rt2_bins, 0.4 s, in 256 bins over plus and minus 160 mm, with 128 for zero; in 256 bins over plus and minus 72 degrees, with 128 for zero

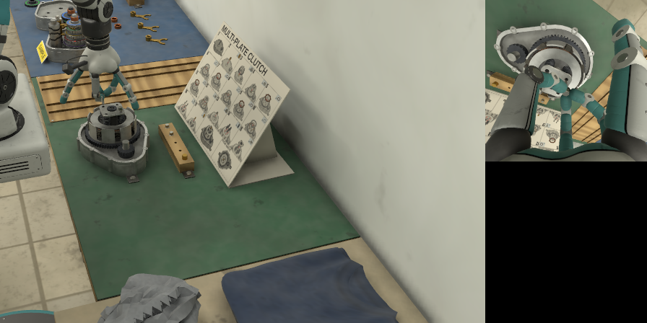R 352 273 951, 1 -1 -100, 45 89 -1, 8, tips 0 -12 133, 95 -31 142, 7 10 132, -7 10 133, -93 -31 143. Base. Camera 62 -1268 1859, 34 74 -58, 92 -38 6

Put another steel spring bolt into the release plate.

0 127 128 121 126 131 127 255 128 128 128 128 128 128 128 128 128 128 128 128 128 128 128 128 128 128
